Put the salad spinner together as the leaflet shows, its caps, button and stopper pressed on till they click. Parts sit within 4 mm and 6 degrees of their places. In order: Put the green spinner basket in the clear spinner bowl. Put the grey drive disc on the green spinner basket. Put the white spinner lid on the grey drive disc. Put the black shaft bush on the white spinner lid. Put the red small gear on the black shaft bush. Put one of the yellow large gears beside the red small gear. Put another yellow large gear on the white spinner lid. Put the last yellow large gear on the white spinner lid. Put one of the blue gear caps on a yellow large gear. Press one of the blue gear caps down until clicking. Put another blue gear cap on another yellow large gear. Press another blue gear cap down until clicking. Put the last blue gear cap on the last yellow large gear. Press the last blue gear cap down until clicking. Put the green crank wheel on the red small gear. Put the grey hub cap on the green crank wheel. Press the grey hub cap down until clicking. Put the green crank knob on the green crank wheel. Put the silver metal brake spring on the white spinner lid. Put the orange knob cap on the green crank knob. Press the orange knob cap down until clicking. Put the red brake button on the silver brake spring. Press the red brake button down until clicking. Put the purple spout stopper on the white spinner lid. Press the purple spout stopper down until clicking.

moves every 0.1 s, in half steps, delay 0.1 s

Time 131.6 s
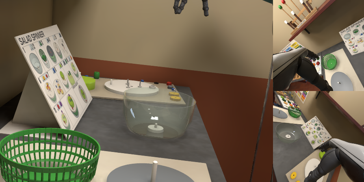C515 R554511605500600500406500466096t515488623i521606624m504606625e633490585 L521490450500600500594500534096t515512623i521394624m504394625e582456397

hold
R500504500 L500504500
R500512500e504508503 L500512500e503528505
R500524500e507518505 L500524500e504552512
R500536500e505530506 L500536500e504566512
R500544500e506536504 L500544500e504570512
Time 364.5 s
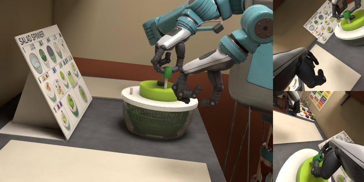C515 R527554513500600500413500451011t518528607i518564608m507544563e524530590 L537557449500600500597500475010t518471607i518435608m507456574e628529447

R500510500
R500512500
R500512500t499503498i502492496m500501500
R500512500
R500510500
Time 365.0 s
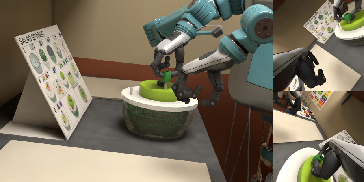C515 R527557513500600500413500451011t518528607i518564608m507544563e524532591 L537557449500600500597500475010t518471607i518435608m507456574e628529447

R500510500
R500510500
R500512500
R500512500
R500512500
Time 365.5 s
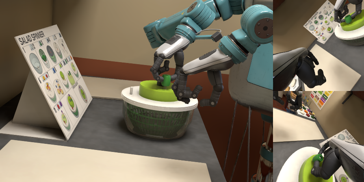C515 R527560513500600500413500451012t517528607i518564608m507545563e525533592 L537557449500600500597500475010t518471607i518435608m507456574e628529447

R500510500
R500510500
hold
hold
hold
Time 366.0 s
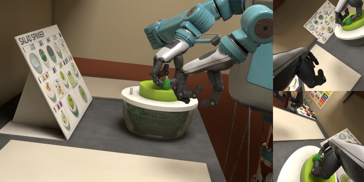C515 R527562513500600500413500451012t517528607i518564608m507545563e526534593 L537557449500600500597500475010t518471607i518435608m507456574e628529447

Re504508500
Re518526496
Re530544492
Re537550488
Re538548487
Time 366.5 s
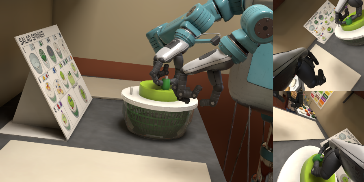C515 R527562513500600500413500451012t517528607i518564608m507545563e529538592 L537557449500600500597500475010t518471607i518435608m507456574e628529447

hold
Re513514496
hold
hold
R500502500t500503499i500494497
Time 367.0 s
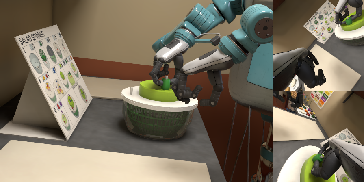C515 R527562513500600500413500451012t517528607i518564608m507545563e535545590 L537557449500600500597500475010t518471607i518435608m507456574e628529447

R500504500t500501500i500498499
Rt500499500i500501500
hold
Rt499498500i500502500
R500500500t499497500i500502500
R498486501t499494501i499506500m500500501
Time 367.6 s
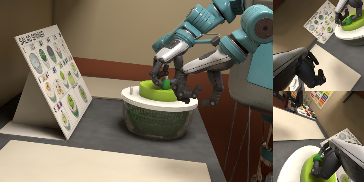C515 R527563513500600500413500451013t517527607i518566608m507545563e535545590 L537557449500600500597500475010t518471607i518435608m507456574e628529447

R496472502t500495500m500499505
R489458510t500498500m500500506
R477450521m500500506
R454452541500498500500m500500505
R435460562500496500500m500499505
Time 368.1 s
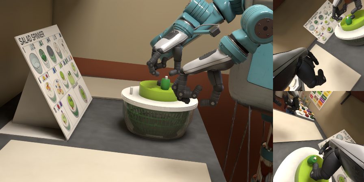C515 R524555515500600500413500451022t516522607i517572608m507545569e532543590 L537557448500600500597500475010t518471607i518435608m507456574e628529447

R425472578500496500500
R423484583500496500500
R428494588501494502500
R434498591501494502500
R438504596502494499500e522444614
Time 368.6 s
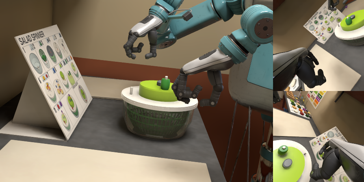C515 R506548534500600500415500448021t516522607i517572608m507544574e530534612 L537557449500600500597500475010t518471607i518435608m507456574e628529447

R442508598
R451508598500494500500e542450597
R459510597498494501500e556488575
R468514601500494500500e564518557
R473518607503494501500
